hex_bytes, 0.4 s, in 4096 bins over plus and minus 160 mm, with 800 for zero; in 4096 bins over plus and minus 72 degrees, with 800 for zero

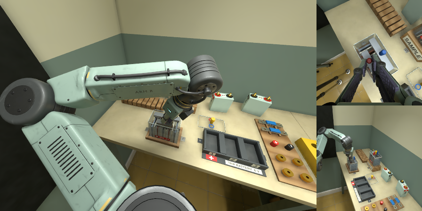R 32 349 310, -27 91 31, 75 0 66, 13. Base. Head -2 42. Camera 497, 0 67 74, 100 0 0

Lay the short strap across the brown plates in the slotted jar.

7E07FA83B800800800FFF800800800800800
